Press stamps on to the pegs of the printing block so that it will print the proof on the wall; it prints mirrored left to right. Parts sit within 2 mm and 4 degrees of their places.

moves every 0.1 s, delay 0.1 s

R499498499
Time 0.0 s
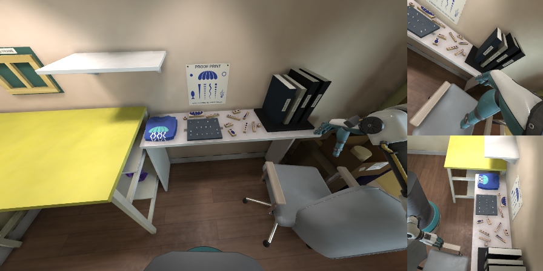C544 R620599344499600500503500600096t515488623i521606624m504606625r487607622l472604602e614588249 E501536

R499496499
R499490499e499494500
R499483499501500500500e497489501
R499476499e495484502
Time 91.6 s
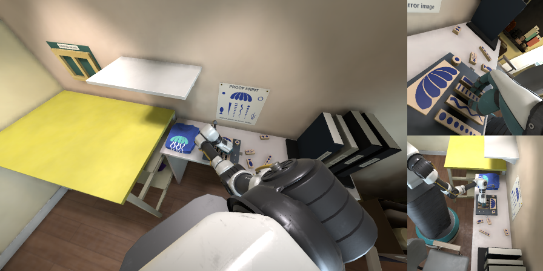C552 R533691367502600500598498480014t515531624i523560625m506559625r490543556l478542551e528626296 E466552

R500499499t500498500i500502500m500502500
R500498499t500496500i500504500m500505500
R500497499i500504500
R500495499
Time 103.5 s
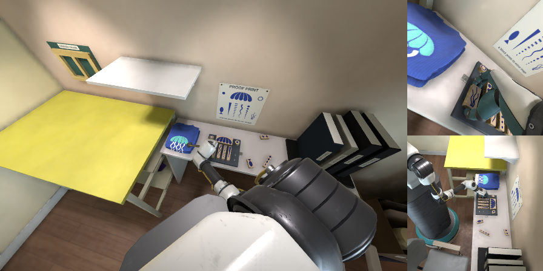C552 R506693370501600501524499597060t516510624i524584625m506584625r490543556l478542551e532633273 E466552

R499493500t500499500i500501500m500501500
R500487500t500496500i500502500m500503500r500499502l500500502
R502481499r500498506l500499503
R510480497500499500500r500498504l501497504
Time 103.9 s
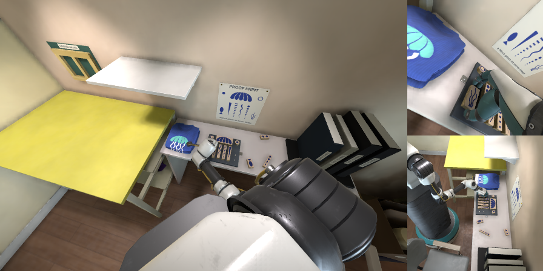C552 R506690370501600501524499597067t515506624i524588625m506588625r490543557l478542552e533633273 E466552

R520482494500498500500r500498506l501498505
R536489489500495500500r500499505l500500503
R548495485500493500500l500500503
R556498482499492500500
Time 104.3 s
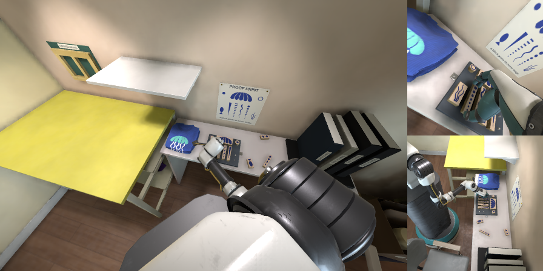C552 R517685367501600501520499598070t515504624i524589625m506589625r490540564l479540557e542632270 E466552

R556498482499493501500r500500501l500499502
R555498483500493500500r500500501
R554499483500492500500
R554499483500492500500
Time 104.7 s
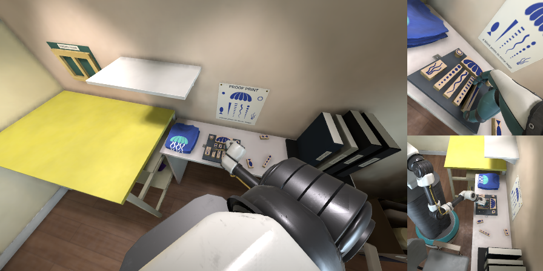C552 R539685360500600501510499600070t515504624i524589625m506589625r490540566l478539559e570624266 E466552

R555499483499493500500
R554499483499493500500
R553500484499493500500
R542506487499494500500
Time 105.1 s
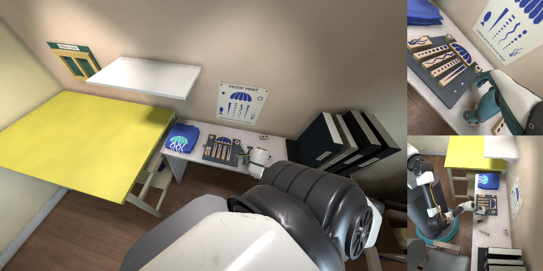C552 R561685353500600500499500600070t515504624i524589625m506589625r490540566l478539559e596602267 E466552

R529513491500495500500
R515513495
R505510497
R500504500
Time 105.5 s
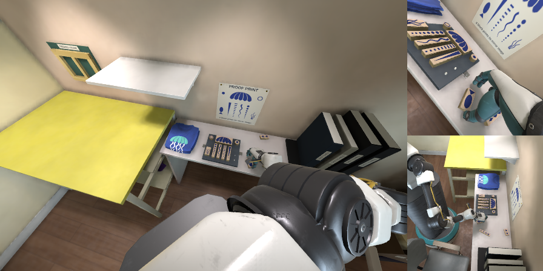C552 R572689350500600500493500600070t515504624i524589625m506589625r490540566l478539559e603592269 E466552

R499502500
hold
hold
hold
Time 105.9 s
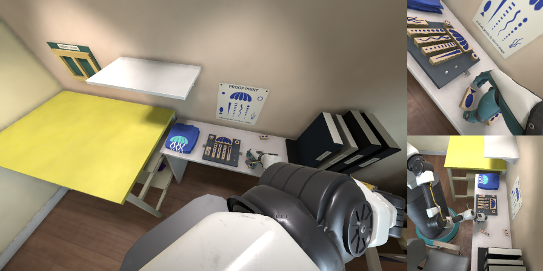C552 R572691350500600500494500600070t515504624i524589625m506589625r490540566l478539559e602594268 E466552

R499506501
R500513502t500505500i500495500m500495500
R500515501499501500500
R499510500t500505500i500495500m500495500
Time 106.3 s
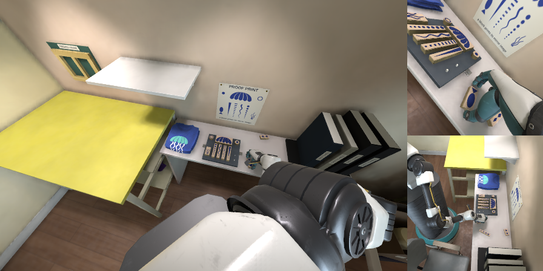C552 R572694351500600500494500600065t516506624i524586625m506587625r490540566l478539559e599598266 E466552

R499505500t499505500i500495500m500495500
Rt499505500i500495500m500495500
Rt499500500i500499500m500495500
Rt501506500i499498500m500499500
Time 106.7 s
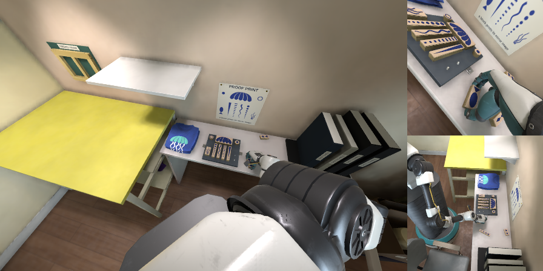C552 R572697350500600499494501600058t515509624i524582625m506582625r490540566l478539559e597601265 E466552

R499498500t501514499i499495499m500496499r500500497l501501498
Rt502520498i499492499m500494499
R499496500m500492498r500500497l501501497
R499492500t501518498i499490500m500490499r500500497
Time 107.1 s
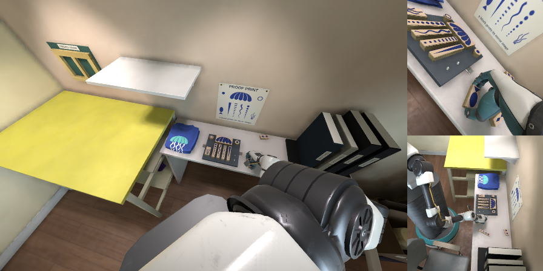C552 R572697350500600499494501600056t515511624i524582625m506582625r490540563l479540557e597601265 E466552

R499485500r500500497l500500498
R498478500500499500500t501518498r500500497l500500498
R494469502500496500500
R489466504500492500500r500500497l500501498
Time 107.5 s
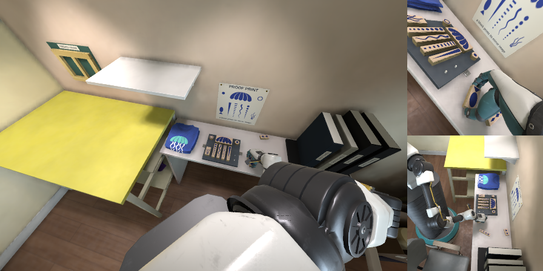C552 R572690351500600499494500600056t515511624i523581626m507581626r490540560l479540555e601596267 E466552

R481476508500487500500
R475489510500482500500
R472497511500480500500i500490499r500501498l500501498
R473498511500480500500
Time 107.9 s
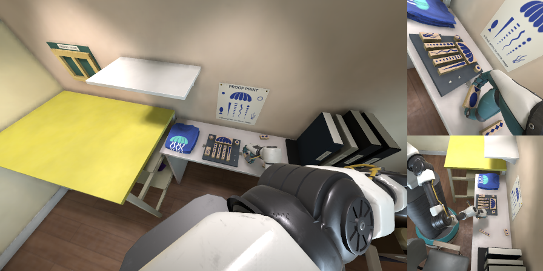C552 R565683354500600500474500597056t515511624i523581626m507581626r490540558l479541553e605585276 E466552

R474499511500480500500
R475499511500480500500m499491498r499501499
R476499511500479500500
R477498510500479500500
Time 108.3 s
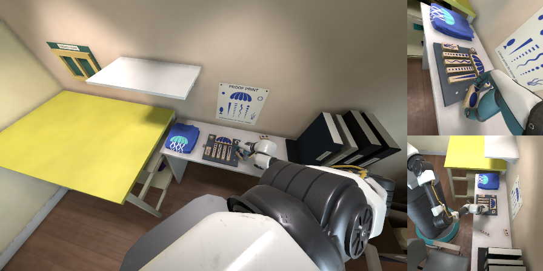C552 R555683358500600499449500586056t515511624i524581626m506581626r490541556l478542551e601592278 E466552

R478498509500479499500r500502500
R478498508500480499500
R479498508500480500500
R481499508500479500500
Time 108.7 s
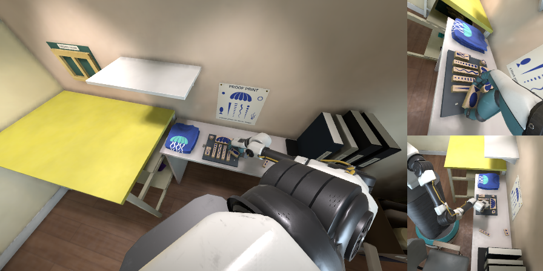C552 R546683362500600499427501568056t515511624i524581626m506581625r490543556l478542551e597596283 E466552

R482499507500479500500
R483498506500479500500
R484498505500479500500
R486498505500480500500
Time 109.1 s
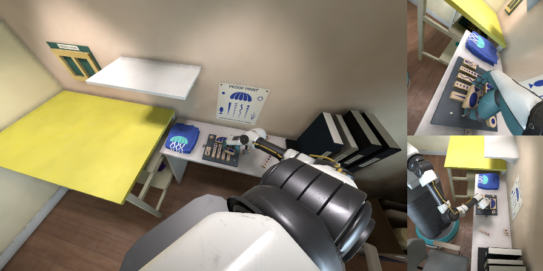C552 R539683365500600499410500544056t515511624i524581626m506581625r490543556l478542551e591601288 E466552

R488498505500480500500
R490498504500480500500
R492499503500479500500
R493499502500480500500
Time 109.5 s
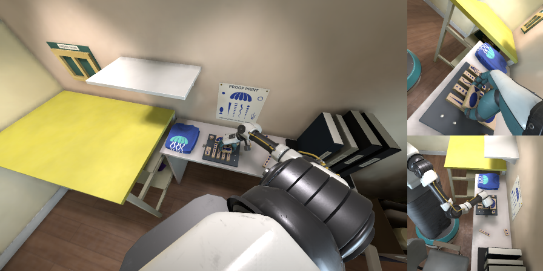C552 R535683367500600499401500517056t515511624i524581626m506581625r490543556l478542551e584606294 E466552

R495498501500480500500
R496498500500480500500
R498499499500480500500
R499499499500480500500
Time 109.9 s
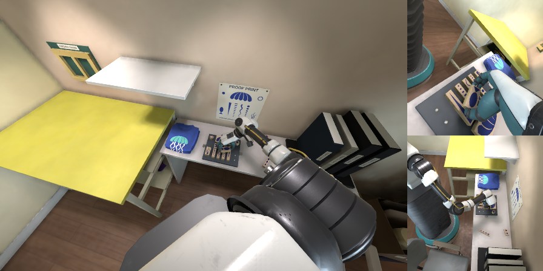C552 R533683367499600500401499489056t515511624i524581626m506581625r490543556l478542551e576609299 E466552

R502498498500480499500
R503498498500480499500
R504498497500479499500
R505498496500480500500
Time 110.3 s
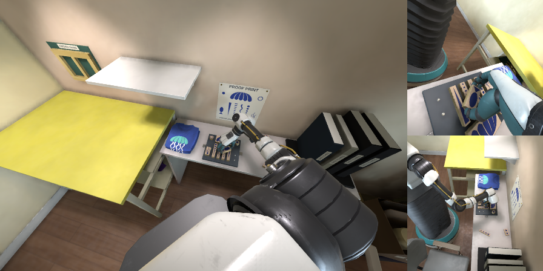C552 R534683367500600500408500461056t515511624i524581626m506581625r490543556l478542551e569611304 E466552

R506498495500480500500
R508498495500480500500
R509498495500480500500
R510498494500480499500
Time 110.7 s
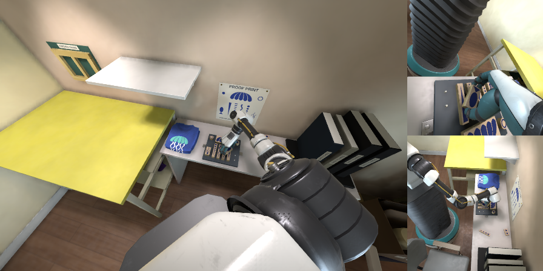C552 R537683365499600500423499437056t515511624i524581626m506581625r490543556l478542551e563611308 E466552

R511498493500480499500
R512498492500480500500
R513498492500480500500
R513498493500480500500
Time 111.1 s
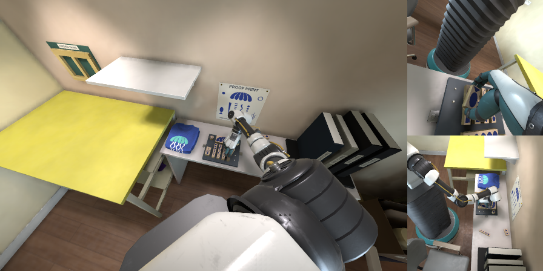C552 R542683363499600500443500418056t515511624i524581626m506581625r490543556l478542551e560612310 E466552

R513498492500480499500
R513499492500480499500
R511504493500484499500
R508510495499489500500
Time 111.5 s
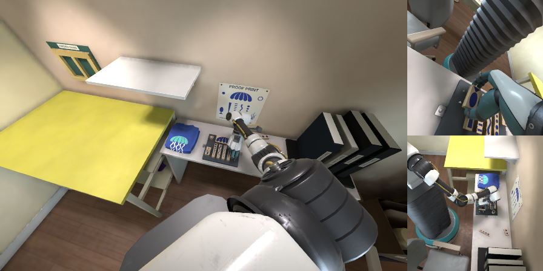C552 R547683360500600500468500405056t515511624i524581626m506581625r490543556l478542551e558613309 E466552

R504512497499494500500
R501511498
R499507499
R499503499
